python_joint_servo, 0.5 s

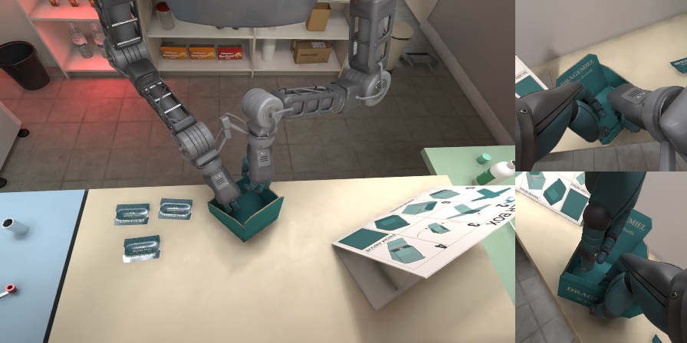R joints -21 15 -30 115 6 -51 9, 322 -35 23, -7 15 -99, 90 44 1, 22, tips 15 17 124, 21 47 125, 4 59 125, -12 57 121. L joints 7 23 -61 123 -3 -94 83, 301 1 100, -20 -23 -95, -93 -26 26, 18, tips 15 -31 124, 21 -64 126, 4 -63 125, -13 -65 122. Torso joints 528. Camera 660 -44 745, -51 10 -86, 9 99 7
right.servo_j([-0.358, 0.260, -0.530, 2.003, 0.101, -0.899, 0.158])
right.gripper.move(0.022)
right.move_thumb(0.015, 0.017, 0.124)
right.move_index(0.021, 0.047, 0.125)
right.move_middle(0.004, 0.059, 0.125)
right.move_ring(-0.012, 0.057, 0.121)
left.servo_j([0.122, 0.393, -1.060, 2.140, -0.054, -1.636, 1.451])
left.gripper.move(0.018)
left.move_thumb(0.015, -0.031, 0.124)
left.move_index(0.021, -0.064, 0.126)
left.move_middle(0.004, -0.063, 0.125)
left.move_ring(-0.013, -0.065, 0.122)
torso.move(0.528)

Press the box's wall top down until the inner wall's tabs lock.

right.servo_j([-0.360, 0.262, -0.530, 1.999, 0.101, -0.896, 0.157])
right.gripper.move(0.007)
right.move_thumb(0.016, 0.022, 0.125)
right.move_index(0.021, 0.048, 0.124)
right.move_middle(0.004, 0.060, 0.125)
right.move_ring(-0.012, 0.058, 0.122)
left.servo_j([0.098, 0.354, -1.093, 2.113, -0.127, -1.669, 1.553])
left.gripper.move(0.002)
left.move_thumb(0.015, -0.037, 0.124)
left.move_index(0.021, -0.052, 0.125)
left.move_middle(0.004, -0.054, 0.125)
left.move_ring(-0.013, -0.054, 0.121)
